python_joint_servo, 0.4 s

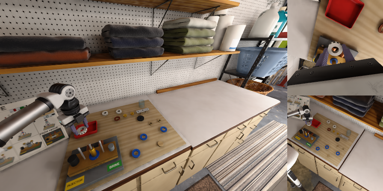R joints -71 104 78 105 74 97 106, 696 134 148, 1 0 -100, 61 -79 0, 44. Torso joints 674. Base. Camera 253 -35 556, 79 -33 -51, -39 -92 0
arm.servo_j([-1.233, 1.808, 1.361, 1.826, 1.295, 1.701, 1.844])
arm.gripper.move(0.044)
torso.move(0.674)
base.move(0.000, 0.000, 0.000)

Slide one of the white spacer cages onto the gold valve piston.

arm.servo_j([-1.365, 1.871, 1.208, 2.047, 1.129, 1.740, 1.607])
arm.gripper.move(0.031)
